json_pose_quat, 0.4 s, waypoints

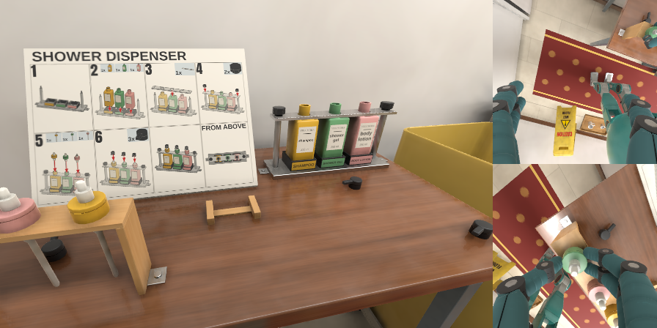R 462 144 135, 0 0 -100, 71 -70 0, 25, tips 0 -23 145, 12 19 147, -12 19 147. L 344 380 351, 0 0 -100, 0 -100 0, 126, tips 0 75 145, 12 -74 147, -12 -74 147. Base. Head -27 27. Camera 190 -42 264, 79 -40 -45, -45 -89 0
{"right": {"position": [0.462, 0.144, 0.135], "rotation": [0.001, -0.923, -0.385, -0.003], "gripper": 0.025, "thumb": [0.000, -0.023, 0.145], "index": [0.012, 0.019, 0.147], "middle": [-0.012, 0.019, 0.147]}, "left": {"position": [0.344, 0.380, 0.351], "rotation": [0.001, 1.000, 0.000, 0.000], "gripper": 0.126, "thumb": [0.000, 0.075, 0.145], "index": [0.012, -0.074, 0.147], "middle": [-0.012, -0.074, 0.147]}, "base": [0.000, 0.000, 0.000], "head": [-0.471, 0.472]}

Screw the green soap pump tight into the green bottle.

{"right": {"position": [0.462, 0.144, 0.205], "gripper": 0.010, "thumb": [0.000, -0.012, 0.141], "index": [0.012, 0.011, 0.144], "middle": [-0.012, 0.010, 0.144]}, "left": {"position": [0.343, 0.380, 0.352]}}
